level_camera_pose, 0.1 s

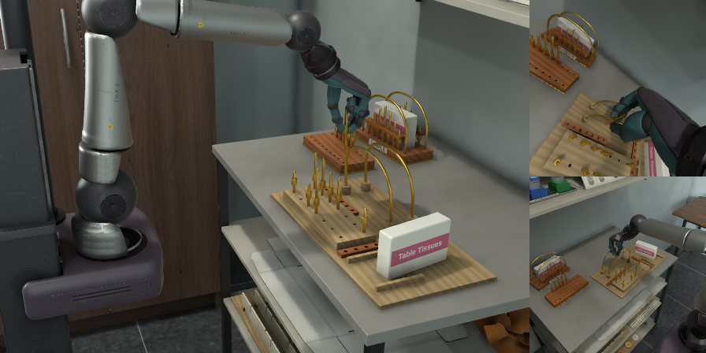R 168 485 1352, 0 100 -1, 94 1 35, 5, tips 15 37 124, 24 57 125, 7 55 126, -10 42 57, -22 42 51. Base. Camera 668, 0 41 91, 100 0 0
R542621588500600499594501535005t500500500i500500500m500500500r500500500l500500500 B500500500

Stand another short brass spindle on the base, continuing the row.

R547620607499600499596501529000t501509498i500495499m500496499r499501499
